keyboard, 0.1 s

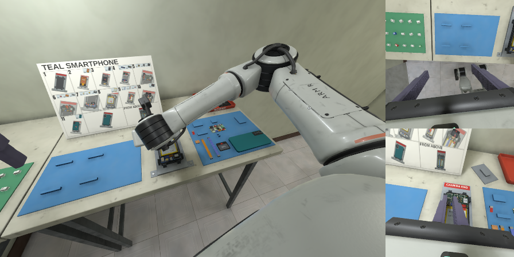R -135 366 366, -22 71 67, 95 0 31, 16. L -385 199 104, 0 100 0, 88 0 48, 128. Head -28 42. Camera 407, 0 67 74, 100 0 0

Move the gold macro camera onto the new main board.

R> r1
